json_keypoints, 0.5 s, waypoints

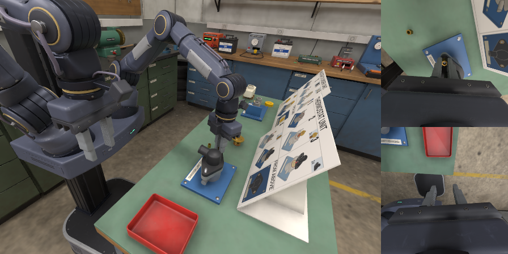R 372 -272 243, 0 0 -100, 0 -100 0, 40. L 581 24 94, 0 0 -100, 81 -59 0, 12. Camera 642 -484 493, -28 80 -54, 93 36 6
{"right": {"points": [371.8, -271.4, 363.5, 371.8, -241.5, 243.4, 371.8, -301.9, 243.6]}, "left": {"points": [580.5, 24.1, 214.4, 593.6, 14.1, 94.5, 567.7, 33.0, 94.4]}}

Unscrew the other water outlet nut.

{"right": {"points": [371.7, -271.2, 363.6, 371.8, -241.3, 243.6, 371.8, -301.8, 243.7]}, "left": {"points": [580.4, 24.6, 214.5, 589.1, 29.2, 94.5, 571.2, 19.8, 94.5]}}
